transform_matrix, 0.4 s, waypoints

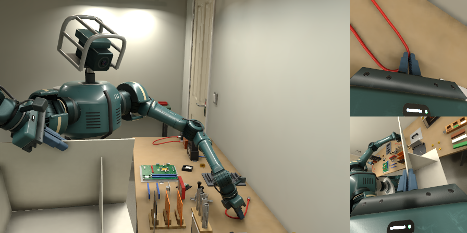R 459 -405 467, 12 79 -61, 70 -50 -51, 3. L 587 352 15, 22 44 -87, 89 -45 0, 6. Base. Camera 1192 -858 740, -62 75 -23, 77 64 5
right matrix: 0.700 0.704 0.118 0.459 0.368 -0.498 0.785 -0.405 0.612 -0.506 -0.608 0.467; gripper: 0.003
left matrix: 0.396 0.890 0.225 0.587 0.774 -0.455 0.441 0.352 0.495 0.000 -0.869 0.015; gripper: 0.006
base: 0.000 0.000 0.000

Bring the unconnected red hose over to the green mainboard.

right matrix: 0.704 0.701 0.115 0.460 0.367 -0.497 0.786 -0.405 0.608 -0.511 -0.607 0.467; gripper: 0.000
left matrix: 0.413 0.880 0.235 0.586 0.765 -0.475 0.436 0.357 0.495 0.000 -0.869 0.061; gripper: 0.005
